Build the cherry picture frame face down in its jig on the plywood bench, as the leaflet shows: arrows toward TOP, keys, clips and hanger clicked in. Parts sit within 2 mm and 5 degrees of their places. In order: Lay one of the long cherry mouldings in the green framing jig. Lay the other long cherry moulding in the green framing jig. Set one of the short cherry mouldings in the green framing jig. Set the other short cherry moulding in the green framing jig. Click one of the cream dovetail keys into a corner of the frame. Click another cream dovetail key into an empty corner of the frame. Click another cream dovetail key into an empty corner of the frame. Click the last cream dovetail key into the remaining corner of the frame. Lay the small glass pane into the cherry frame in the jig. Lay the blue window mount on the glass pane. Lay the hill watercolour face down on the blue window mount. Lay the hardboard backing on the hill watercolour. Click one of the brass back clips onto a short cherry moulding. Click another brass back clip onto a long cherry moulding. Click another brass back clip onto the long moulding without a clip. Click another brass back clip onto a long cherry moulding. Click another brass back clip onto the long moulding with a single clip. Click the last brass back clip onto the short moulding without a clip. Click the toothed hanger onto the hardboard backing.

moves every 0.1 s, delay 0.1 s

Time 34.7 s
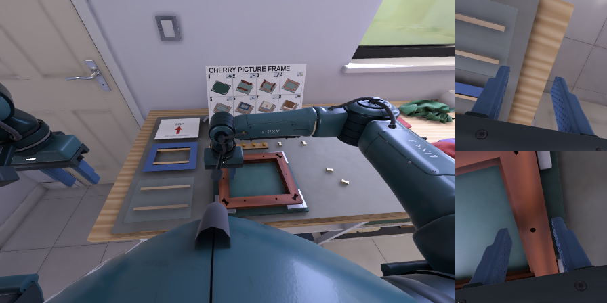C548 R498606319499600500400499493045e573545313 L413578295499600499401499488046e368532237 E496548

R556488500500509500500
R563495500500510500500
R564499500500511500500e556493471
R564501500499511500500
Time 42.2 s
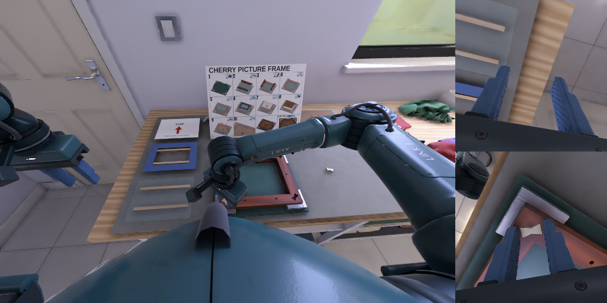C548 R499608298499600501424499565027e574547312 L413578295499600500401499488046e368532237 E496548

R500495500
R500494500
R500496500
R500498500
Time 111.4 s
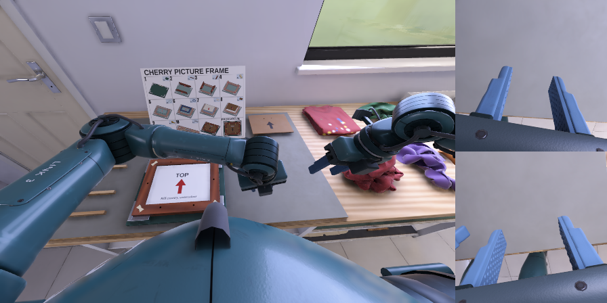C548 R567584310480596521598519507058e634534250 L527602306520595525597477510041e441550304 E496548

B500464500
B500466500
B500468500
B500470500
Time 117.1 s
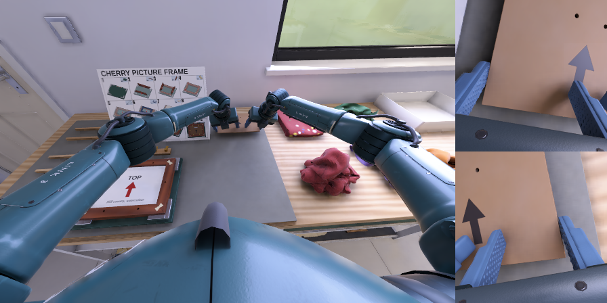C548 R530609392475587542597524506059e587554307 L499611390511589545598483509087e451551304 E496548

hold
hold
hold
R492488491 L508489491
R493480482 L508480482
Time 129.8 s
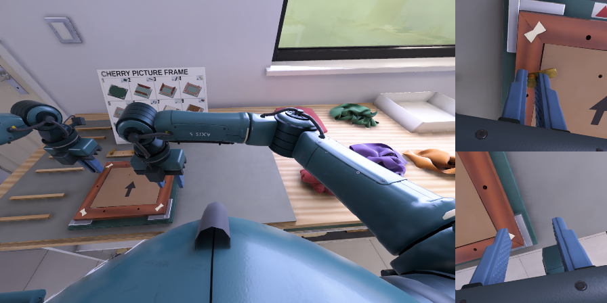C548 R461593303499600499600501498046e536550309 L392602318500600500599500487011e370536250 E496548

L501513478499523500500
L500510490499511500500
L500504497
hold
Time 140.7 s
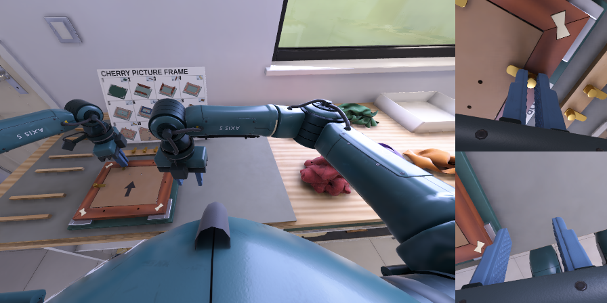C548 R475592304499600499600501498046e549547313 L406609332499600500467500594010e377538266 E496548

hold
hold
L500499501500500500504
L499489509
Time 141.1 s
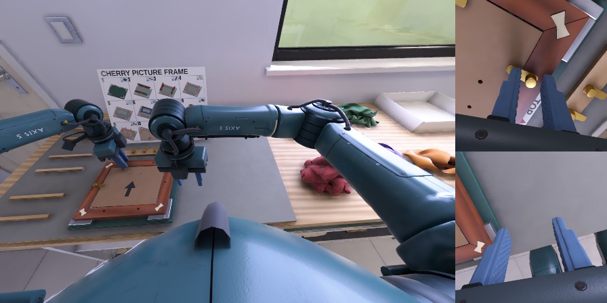C548 R475592304499600499600501498046e549547313 L406609332499600500467500594026e377538266 E496548

L496480520
L493486537
L491500549
L493515540
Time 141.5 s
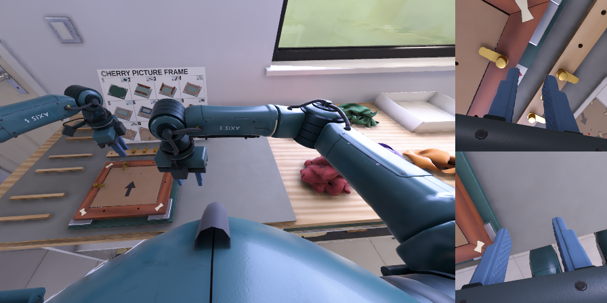C548 R475592304499600500600501498046e549547313 L403603344499600499467500594027e381537272 E496548

L496523522
L498517508
L499508502501500500500
hold
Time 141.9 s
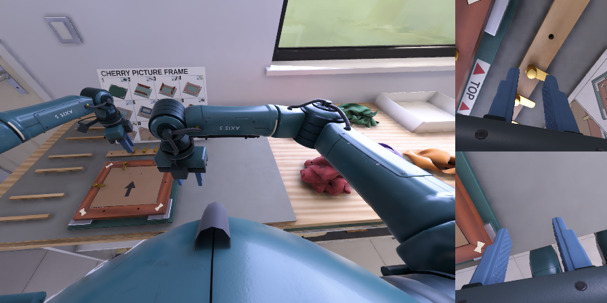C548 R475592304499600500600500498046e549547313 L402610353499600499467501594027e389541281 E496548

hold
L500503499500500500496
L500507499
L500510500
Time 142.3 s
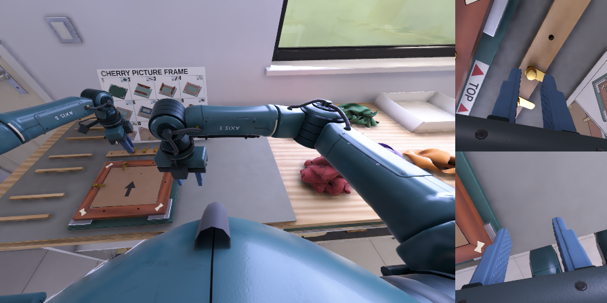C548 R475592304499600499600501498046e549547313 L402611353500600500467500594023e388541281 E496548

L500511500
L500508500
hold
hold
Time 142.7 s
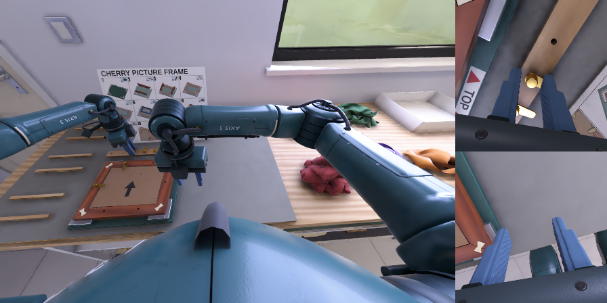C548 R475592304499600499600501498046e549547313 L402615353500600500467500594023e389543281 E496548

L500500500500500500477
hold
hold
hold
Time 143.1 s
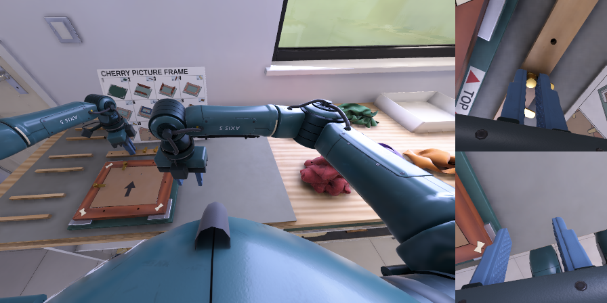C548 R475592304499600499600501498046e549547313 L402615353500600500467500594011e389543281 E496548

L500498500
L500485500
L500471499
L501462492e490479491
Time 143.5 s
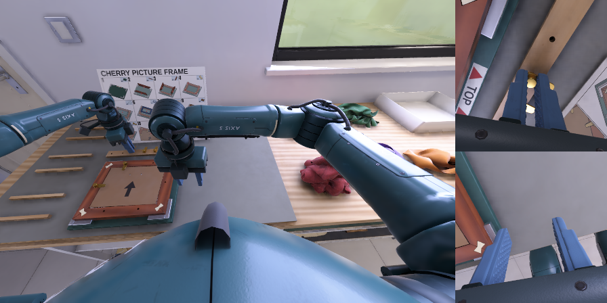C548 R475592304499600499600501498046e549547313 L402611353500600500467500594010e389542281 E496548

L502463481e484480483
L503476465
L505491453
L506498447499499499500
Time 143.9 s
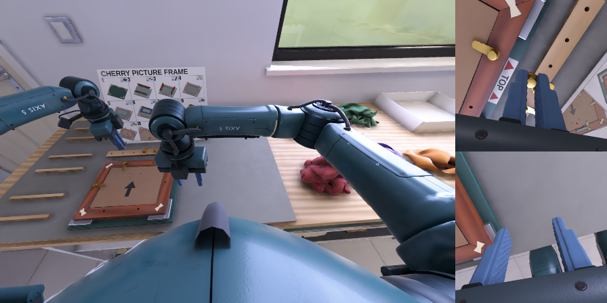C548 R475592304499600499600501498046e549547313 L403598342499600500467499594010e382535274 E496548

L507500445
L506501445
L506501444
L506500445
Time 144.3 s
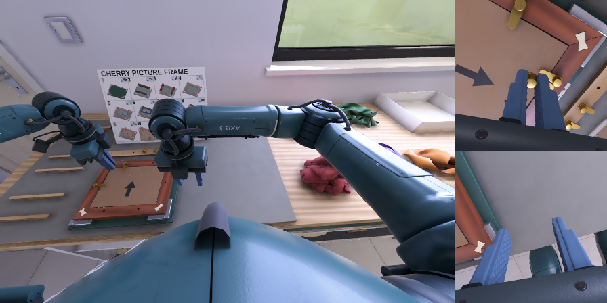C548 R475592304499600499600501498046e549547313 L406598318499600500466500594010e372535255 E496548

L506501445
L506504447
L506508452499499500500
L504516467
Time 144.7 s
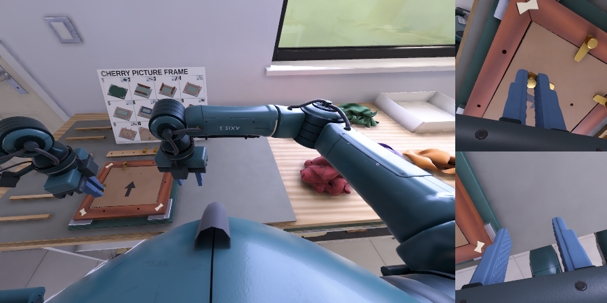C548 R475592304499600499600501498046e549547313 L409599296499600500466500594010e368535236 E496548

L502522483
L501517494
hold
hold
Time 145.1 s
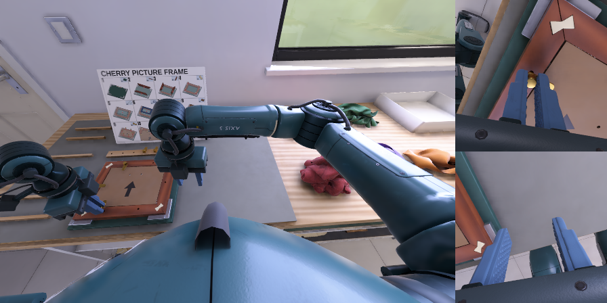C548 R475592304499600499600501498046e549547313 L410606289499600499465500594010e367536230 E496548

hold
L499501501500501500500
hold
L500503500
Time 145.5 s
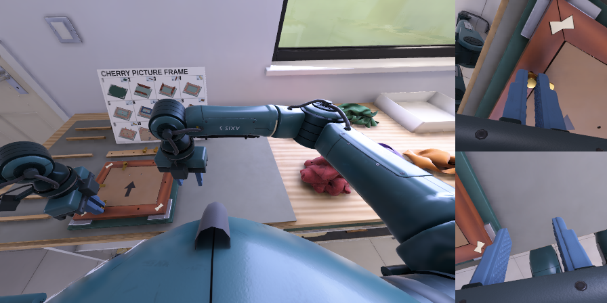C548 R475592304499600499600501498046e549547313 L409606289499600499466500594010e367536230 E496548

L500503500
L500504500
L500503500
L500502500
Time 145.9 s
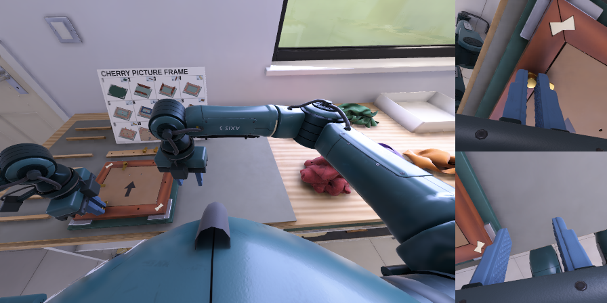C548 R475592304499600499600501498046e549547313 L409607289499600499466500594010e367536230 E496548

L500501500
hold
hold
L500503500
L500506500
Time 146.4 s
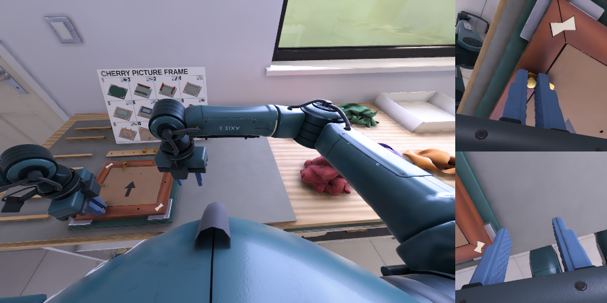C548 R475592304499600499600501498046e549547313 L409608289499600499466500594010e367536230 E496548

L500509500
L500511500
L500511500500500500500
hold
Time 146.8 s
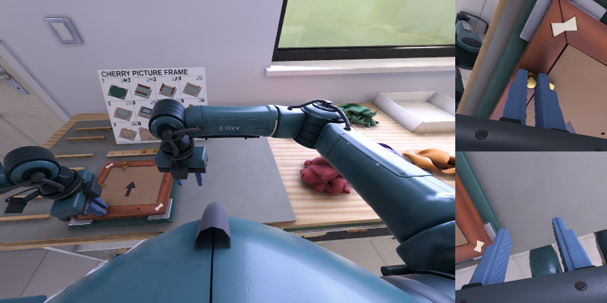C548 R474592304499600500600501498046e549547313 L409609289499600500466500594010e367536231 E496548

R499500501 L499504500
L499498500
L500497500
L500497500
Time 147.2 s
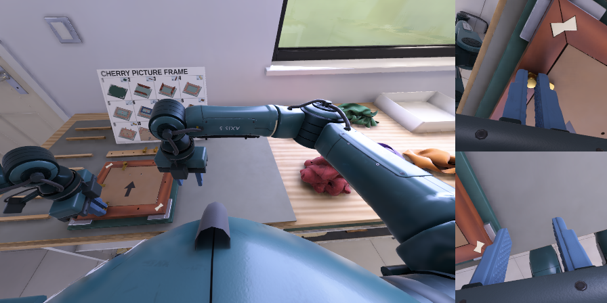C548 R475592304499600499600501498046e549547313 L409608289499600500466500594010e367536230 E496548

hold
hold
R514500501 L500500500
R530499502 L500502500500500500513
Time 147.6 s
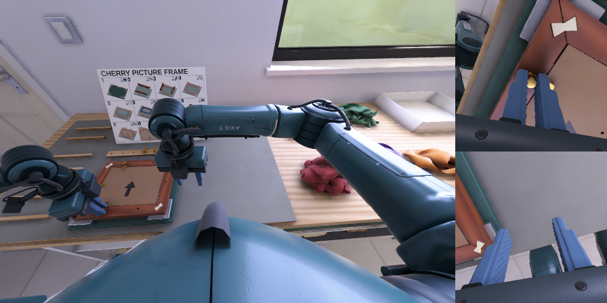C548 R475592304499600499600501498046e549547313 L409608289499600500466500594010e367536230 E496548

R543498503
R548498503 L500498501500500500517
R543499503 L500486504
R532499503 L501475512
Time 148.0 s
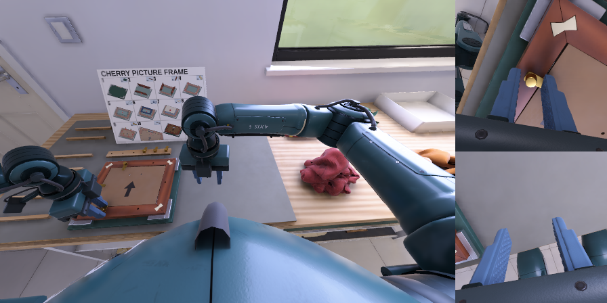C548 R491591306499600500600501498046e566547313 L409608289499600500466500594027e367536231 E496548

R517500501 L503480530
R505500500e504501499 L503491549e506498546
L504498559e510498554
R500500501 L504499561e513498552
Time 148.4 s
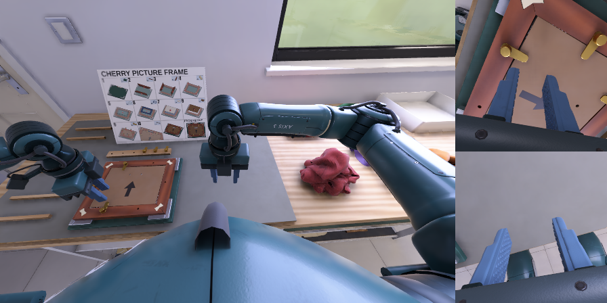C548 R500591306499600500600501498046e574548312 L410601305499600499466500594027e370535247 E496548

L505500560e518501551
R500500500500501500500 L504500560e521501548
L504501560501500500500e524502545
L504502559e528503544
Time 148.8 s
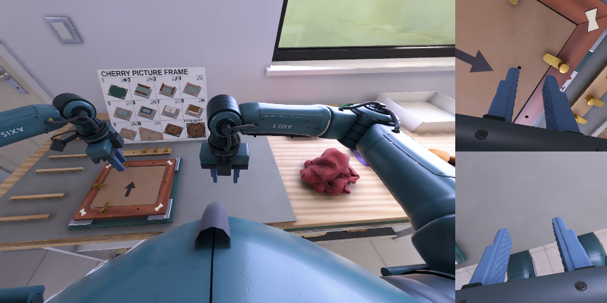C548 R499591306499600500600501497046e574548312 L412601327500600499466501594027e376535264 E496548

L503507555e530503541
L503514547
L501521529
L500524512
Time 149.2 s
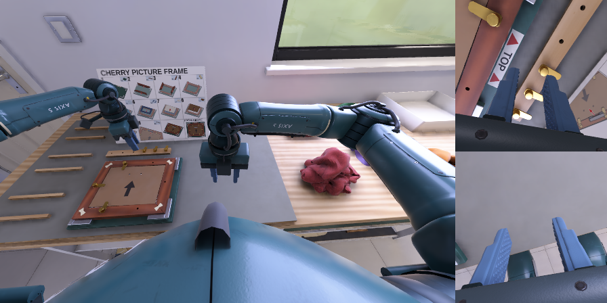C548 R499590306499600500600501497046e574547312 L413602351500600499466501594027e388536282 E496548

L499518502
hold
hold
hold
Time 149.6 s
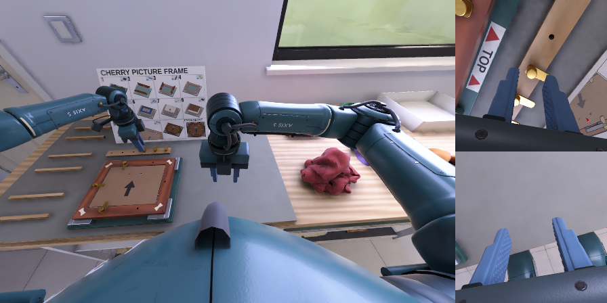C548 R499590306499600500600501497046e574547312 L413609354500600499466501594027e391539284 E496548

L499504500500500500496
L499508501
L500511500
L500511500
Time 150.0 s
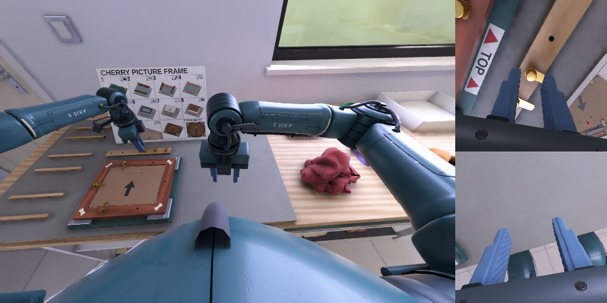C548 R499590306499600500600501497046e574547312 L413611354500600499466500594023e392541285 E496548

L499508500
L500503500500500500477
hold
L500500500
